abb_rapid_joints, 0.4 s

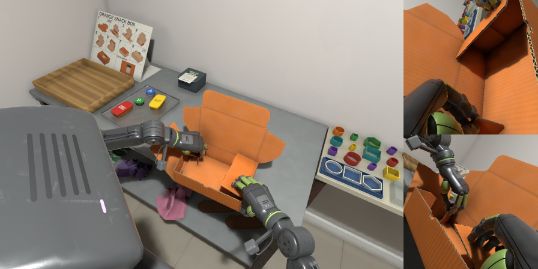R joints 9 48 -15 125 76 -43 -19, 422 -128 919, 30 47 -83, 53 65 55, 68, tips 15 5 124, 21 87 125, 4 88 125, -13 87 121, -28 88 109. L joints 51 41 -56 113 46 -57 -1, 515 86 901, 39 1 -92, -50 84 -20, 0, tips 15 -45 121, 23 -56 125, 3 -56 126, -10 -37 115, -27 -51 109. Torso joints 382. Base. Camera 24 -178 1564, 63 32 -70, 50 -86 6
T_ROB_R: MoveAbsJ [9.2,47.9,-14.8,125.4,76.1,-43.5,-19.1], vmax, fine, tool0;
T_ROB_R: g_MoveTo 67.8;
T_ROB_R: Set_thumb [14.6,4.7,123.9];
T_ROB_R: Set_index [21.1,87.0,125.1];
T_ROB_R: Set_middle [4.5,88.0,124.7];
T_ROB_R: Set_ring [-12.5,87.2,121.4];
T_ROB_R: Set_little [-27.6,88.4,109.2];
T_ROB_L: MoveAbsJ [50.8,41.3,-55.5,112.9,46.3,-56.9,-1.3], vmax, fine, tool0;
T_ROB_L: g_MoveTo 0.0;
T_ROB_L: Set_thumb [15.2,-45.3,121.0];
T_ROB_L: Set_index [22.5,-56.2,125.5];
T_ROB_L: Set_middle [3.1,-56.2,125.7];
T_ROB_L: Set_ring [-10.2,-37.5,115.0];
T_ROB_L: Set_little [-27.2,-51.0,109.5];
Set_torso [381.6];
Set_base [0.0,0.0,0.0];

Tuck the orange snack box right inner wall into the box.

T_ROB_R: MoveAbsJ [19.2,47.8,-19.4,116.9,88.8,-52.8,-31.4], vmax, fine, tool0;
T_ROB_R: g_MoveTo 83.3;
T_ROB_R: Set_thumb [14.7,0.6,124.2];
T_ROB_R: Set_index [21.2,97.9,125.3];
T_ROB_R: Set_middle [4.4,98.6,125.0];
T_ROB_R: Set_ring [-12.5,93.9,121.4];
T_ROB_R: Set_little [-27.7,94.9,107.3];
T_ROB_L: MoveAbsJ [50.1,40.9,-56.7,110.5,47.6,-56.6,-2.5], vmax, fine, tool0;
T_ROB_L: Set_thumb [20.1,-73.9,104.1];
T_ROB_L: Set_index [19.3,-35.3,115.4];
T_ROB_L: Set_middle [4.6,-42.8,119.3];
T_ROB_L: Set_ring [-12.4,-46.3,120.5];
Set_base [0.0,-0.1,0.0];
